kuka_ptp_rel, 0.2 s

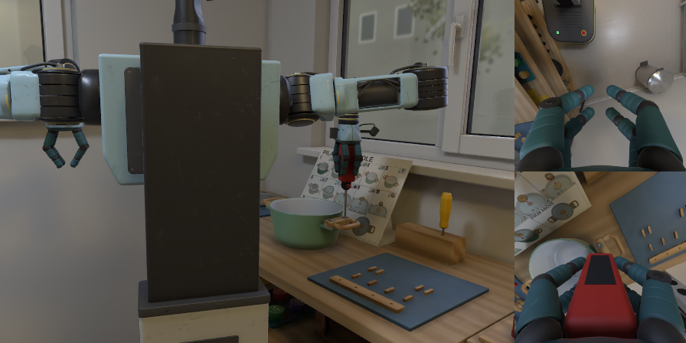R joints 72 110 -72 119 -84 88 18, 312 -481 254, 0 0 -100, -99 15 0, 35, tips 19 -26 130, 19 26 130, -19 25 131, -19 -26 130. L joints 86 79 -73 131 -82 100 143, 355 280 291, 0 0 -100, -1 100 0, 16, tips 19 16 131, 19 -16 131, -19 -16 131, -19 16 131. Torso joints 742. Base. Camera -795 90 446, 95 -26 -16, -26 -97 1

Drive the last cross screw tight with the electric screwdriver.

R: GRIP(20.2)
L: GRIP(15.9)
